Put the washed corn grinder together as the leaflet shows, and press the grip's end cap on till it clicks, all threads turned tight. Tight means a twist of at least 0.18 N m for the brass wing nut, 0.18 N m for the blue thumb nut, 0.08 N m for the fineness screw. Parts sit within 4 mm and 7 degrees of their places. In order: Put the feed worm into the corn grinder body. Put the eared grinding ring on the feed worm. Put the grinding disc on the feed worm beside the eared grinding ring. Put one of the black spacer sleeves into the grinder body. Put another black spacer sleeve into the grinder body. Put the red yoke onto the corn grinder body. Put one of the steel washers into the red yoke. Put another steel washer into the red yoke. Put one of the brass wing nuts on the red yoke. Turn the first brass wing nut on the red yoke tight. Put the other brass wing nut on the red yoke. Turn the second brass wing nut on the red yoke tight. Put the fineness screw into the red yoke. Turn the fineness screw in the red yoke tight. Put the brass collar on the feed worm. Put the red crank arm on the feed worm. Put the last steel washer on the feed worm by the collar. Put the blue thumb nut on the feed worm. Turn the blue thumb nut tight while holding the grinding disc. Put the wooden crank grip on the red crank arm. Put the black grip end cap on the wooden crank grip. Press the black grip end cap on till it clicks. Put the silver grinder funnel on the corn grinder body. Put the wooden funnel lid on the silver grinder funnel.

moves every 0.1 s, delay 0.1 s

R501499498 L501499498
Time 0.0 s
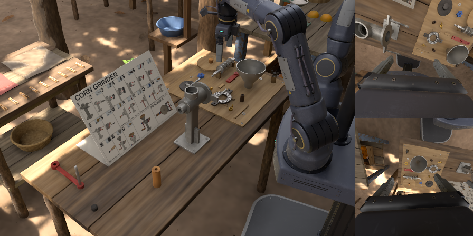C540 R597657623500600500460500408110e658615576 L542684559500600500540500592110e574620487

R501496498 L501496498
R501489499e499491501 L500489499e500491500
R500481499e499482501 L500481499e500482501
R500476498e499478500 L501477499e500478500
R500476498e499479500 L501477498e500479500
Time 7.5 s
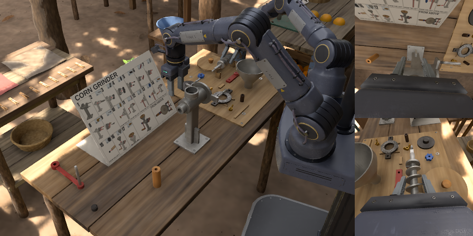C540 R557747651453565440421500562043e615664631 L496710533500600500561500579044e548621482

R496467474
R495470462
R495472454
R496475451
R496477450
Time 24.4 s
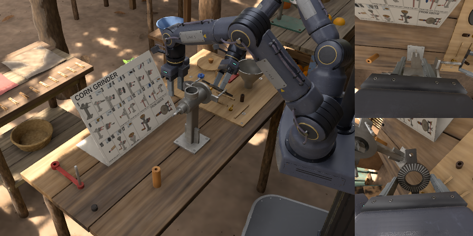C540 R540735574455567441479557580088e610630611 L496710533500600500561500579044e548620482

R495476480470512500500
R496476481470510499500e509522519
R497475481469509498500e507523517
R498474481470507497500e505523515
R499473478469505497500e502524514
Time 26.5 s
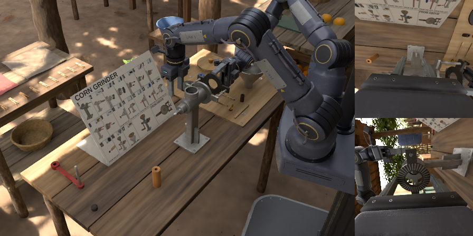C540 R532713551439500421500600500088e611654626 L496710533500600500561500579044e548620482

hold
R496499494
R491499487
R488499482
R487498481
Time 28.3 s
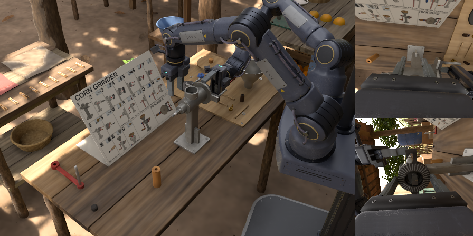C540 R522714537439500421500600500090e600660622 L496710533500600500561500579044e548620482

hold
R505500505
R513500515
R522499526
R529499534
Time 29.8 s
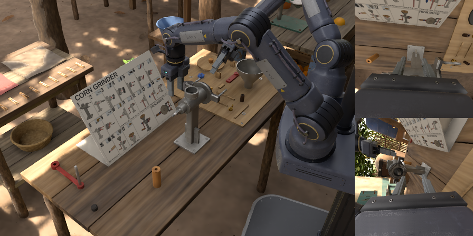C540 R533715579445545429490580559043e618630615 L496710533500600500561500579044e548621482

R491514531529487500500
R490514530527486499500
R489515528526485499500
R488517528526483498500
R487519528525482496500
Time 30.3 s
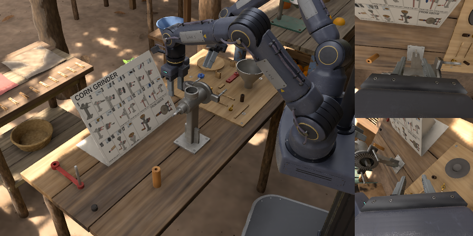C540 R528722596461576449470542586043e608627607 L496710533500600500561500579044e548621482

R487520527524482495500
R485522527523481494500
R483525526522480493500
R480529524521479491500
R478534522519480490500
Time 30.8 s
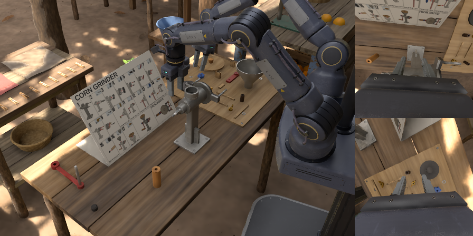C540 R520734611483596477442509581043e591634600 L496710533500600500561500579044e548620482

R480534517516483491500
R487530509511487493500
R493520503507492496500
R498510500
hold
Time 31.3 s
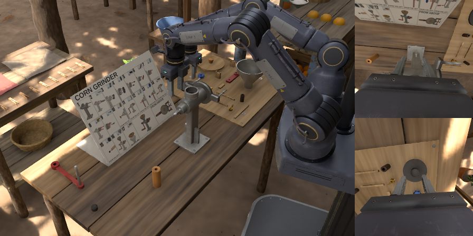C540 R510750619500600499422501562043e574653592 L496710533500600500561500579044e548620482

hold
hold
R501507500
R501515501
R501519501
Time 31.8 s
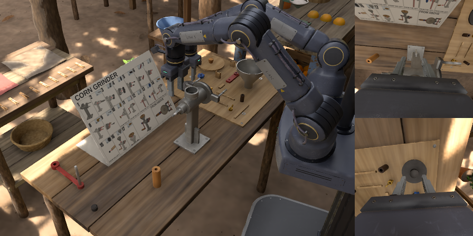C540 R510753619500600500422500562043e574654592 L496710533500600500561500579044e548620482

R501518500
R501517499
R501514499
R501507500
R501502500
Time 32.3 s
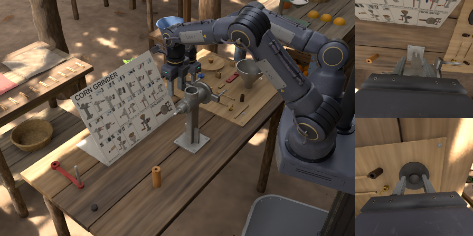C540 R510762619500600500422500562043e572661593 L496710533500600500561500579044e548620482

hold
R501499499500500500460
R501499499500500500460
R501499499500500500460
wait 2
R501499499500500500471
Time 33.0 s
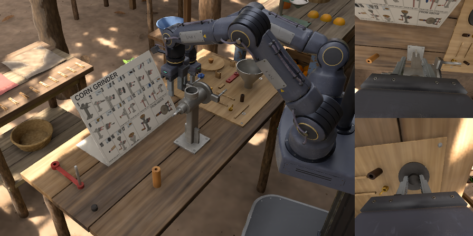C540 R510762619500600500422500562030e572661593 L496710533500600500561500579044e548620482

hold
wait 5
R501488500e503496503
R501478499500500501500
R503471498497500503500
R508469493493500506500
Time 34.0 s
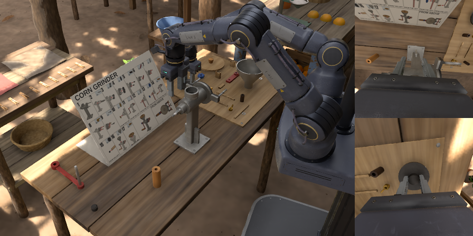C540 R510758619500600500422500562030e573658594 L496710533500600500561500579044e548620482

R515464485487500510500
R520459474482500514500
R522460464479500516500
R521465459478499517500
R518470457477499518500
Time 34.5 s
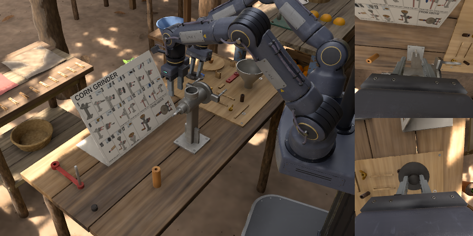C540 R518740609480595475422500562030e591639603 L496710533500600500561500579044e548620482

R517473457477500518500
R516475457476500518500
R516477457476499518500e540519534
R516478456476499518500e539530535
R516479455476500519500e537540534
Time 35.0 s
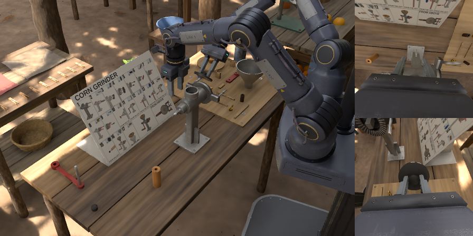C540 R527727587454566440421500562030e614637619 L496710533500600500561500579044e548620482

R517480457477500519500
R518480457477500518500
R517481459477500517500
R514484465480500515500
R506489473486500511500
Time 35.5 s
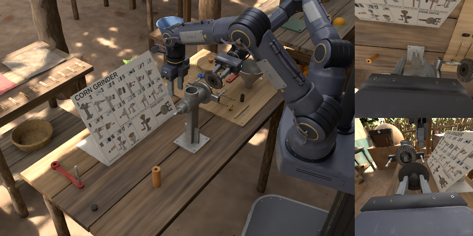C540 R536717564439518422421500562030e632663634 L496710533500600500561500579044e548621482

R498493481493499507500
R497496490497499503500
R499498495
hold
hold
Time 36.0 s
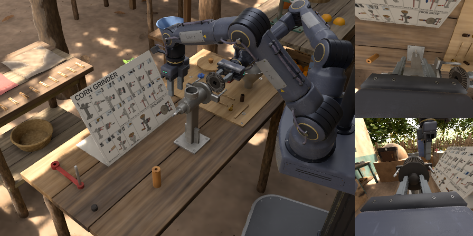C540 R536714556439501421421500561030e633678637 L496710533500600500561500579044e548621482

R497499494498500498500
R492499488496500495500
R488499483494500493500
R486498481493501493500
R489498484495501494500
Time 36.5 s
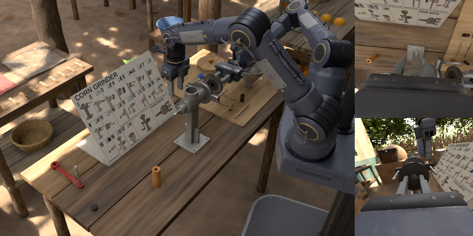C540 R533714552439501421421509561030e629680636 L496710533500600500561500579044e548621482

R492499487496500496500
R494498490
R494498491
R495498492500500500500
R496499492
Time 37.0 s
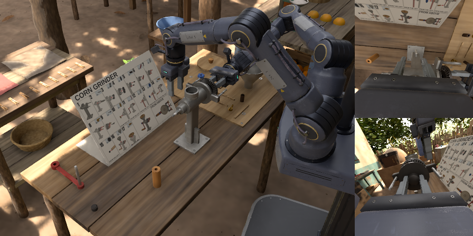C540 R528714545438500421422517561030e622683634 L496710533500600500561500579044e548621482

R498499495
hold
hold
R498498496
R496498493
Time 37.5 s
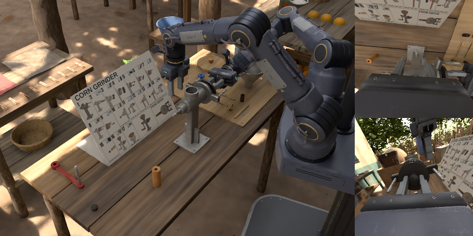C540 R526714543438500421422518561030e620684634 L496710533500600500561500579044e548621482

R496498492
R497498494
R498498496
hold
hold
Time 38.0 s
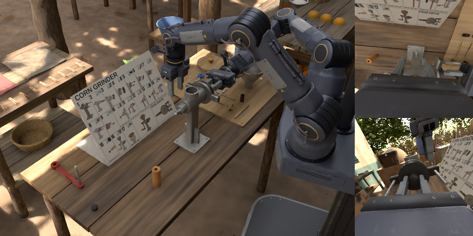C540 R524714541438500421422518561030e618686633 L496710533500600500561500579044e548621482

hold
R500499498500500500513
hold
hold
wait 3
R506500505
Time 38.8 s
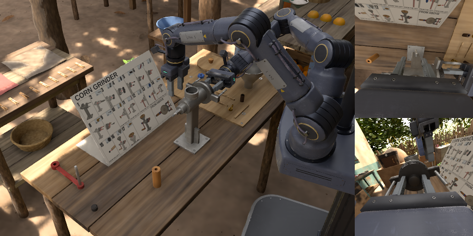C540 R524714541439500421422518560043e617686633 L496710533500600500561500579044e548621482

R513500514
R521500525501500500500
R528499533502500500500e532475507
R528501539507500497487e532458504
R522504541517499493500e521433495
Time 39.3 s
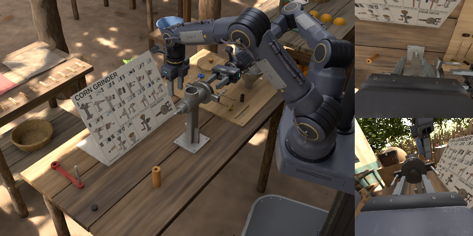C540 R532714551438501421423517561043e627679636 L496710533500600500561500579044e548620482

R515508539524498489500
R507510535527497488500
R502512532528497488500
R499513529528496488500
R497515528528496487500
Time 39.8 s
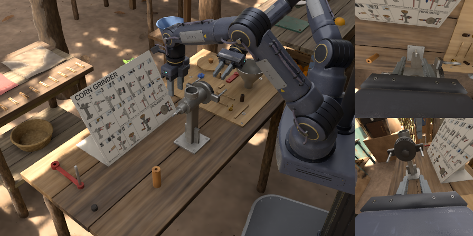C540 R539719571445543429422505563030e630643627 L496710533500600500561500579044e548621482

R495516527527495486500
R494517526527494486500
R493517524526494486500
R490520524527494485500
R487523524526493484500
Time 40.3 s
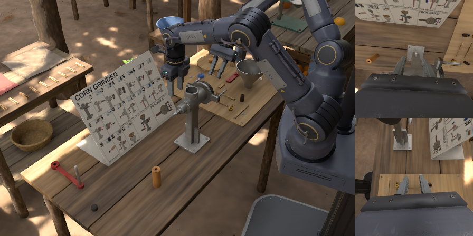C540 R536728586467583456416496555030e613625608 L496710533500600500561500579044e548621482

R483528523525492484500
R480533520523492485500
R481534515519494487500e450528473
R486530508513496491500e462528481
R494521502507498495500e478520489
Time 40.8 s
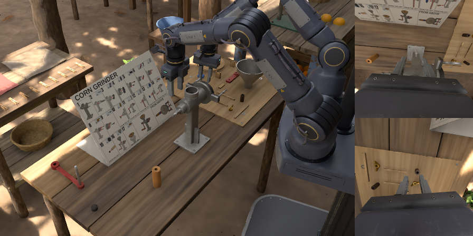C540 R526743598496600494409499542030e586631590 L496710533500600500561500579044e548620482

R499510499
R501502499
hold
hold
hold
R501508499
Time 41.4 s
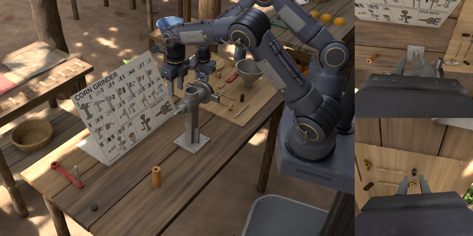C540 R525748599500600500408500540030e581636588 L496710533500600500561500579044e548621482

R500516500
R500519501
R500519501
R501517500
R501514499
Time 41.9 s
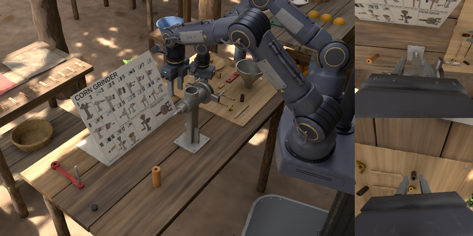C540 R524756599500600500408500540030e578641588 L496710533500600500561500579044e548621482

R501508499
hold
hold
R501499499500500500471
hold
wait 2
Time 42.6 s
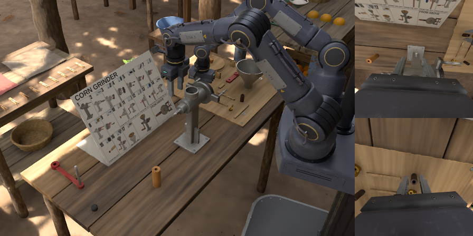C540 R524760599500600500408500540030e577644589 L496710533500600500561500579044e548621482

hold
hold
hold
hold
R501487500
R501474499499500501500
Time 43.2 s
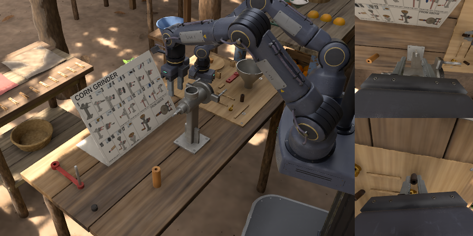C540 R524760599500600500408500540017e577644589 L496710533500600500561500579044e548621482

R502463495491502507500
R503460490482504513500
R503461488477505517500
R503467486476504517500
R502470486475504517500
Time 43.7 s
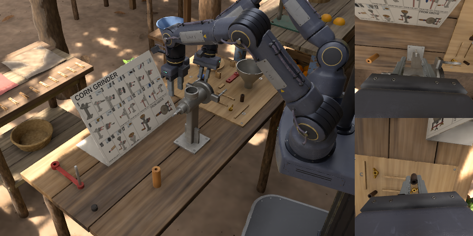C540 R525741595481595475411494546017e592633599 L496710533500600500561500579044e548621482

R502471485474504517500e544513544
R502473485475504517500
R502473484475504517500
R503474483474503516500
R503475482473502515500
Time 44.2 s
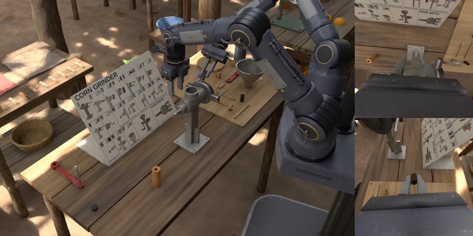C540 R526727587453564440417491556017e614639620 L496710533500600500561500579044e548620482

R503475480473502515500
R504476478474502515500
R503480473475502515500e520556521
R501484469476501514500e512562516
R497490472483500510500e501549508
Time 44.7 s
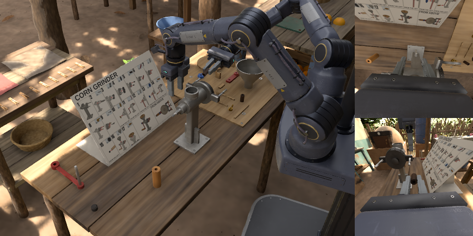C540 R527715575439515422421498561017e628662634 L496710533500600500561500579044e548620482

R494495476490500505500e493533502
R495498485496500502500
hold
hold
hold
hold
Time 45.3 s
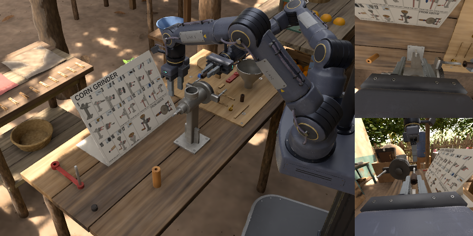C540 R525713567439500421421500561017e628677636 L496710533500600500561500579044e548621482

hold
R499500498
R498500497
R497500495
R496499493
R495499492
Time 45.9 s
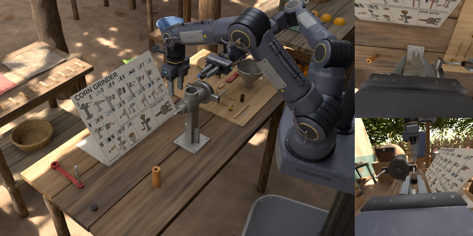C540 R524714566439500421421500561017e627678635 L496710533500600500561500579044e548621482

R495499492
hold
R500499498
hold
hold
R497499493
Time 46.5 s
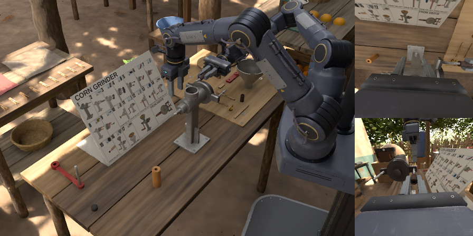C540 R522713564439500421421500561017e624679635 L496710533500600500561500579044e548621482

R492499488
R489499484
R488499483
R488499483
R488499483
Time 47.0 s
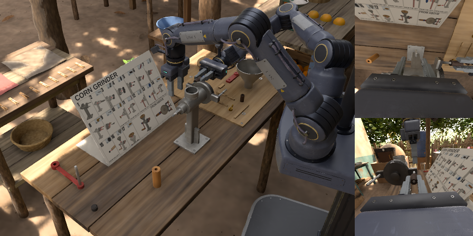C540 R517713557439500421421500561017e619681634 L496710533500600500561500579044e548621482

R490499485
R493499489
hold
hold
R500499498
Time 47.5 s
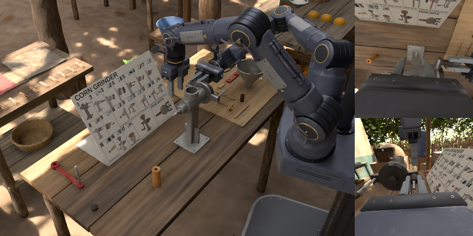C540 R513713552439500421421500561017e614683632 L496710533500600500561500579044e548621482

hold
R500499498500500500512
hold
hold
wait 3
R502499501
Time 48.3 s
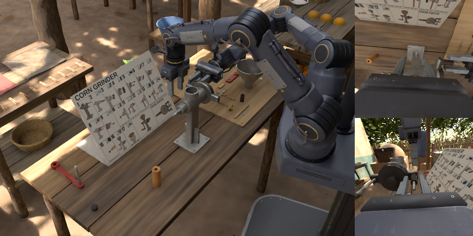C540 R513713552439500421421500561029e613683632 L496710533500600500561500579044e548621482

R509499509
R516500518
R523500527501500500500
R527500532502500499500
R530501533508500494500
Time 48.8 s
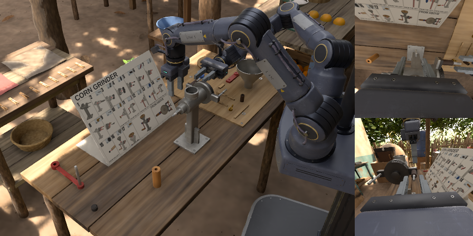C540 R520713561438501421421500562029e620680634 L496710533500600500561500579044e548621482

R533504531515500488500
R534509524519499484500e516432488
R534514519522499482500e510433481
R533517515523500482500
R532519512523500482500
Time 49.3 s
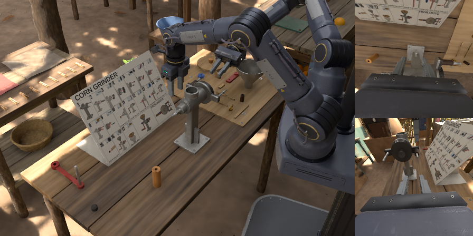C540 R538718575444540428421500561029e632650631 L496710533500600500561500579044e548621482

R532520509523500481500
R532520509524500481500
R531521509523500482500
R530522509523499482500
R530523509524500481500
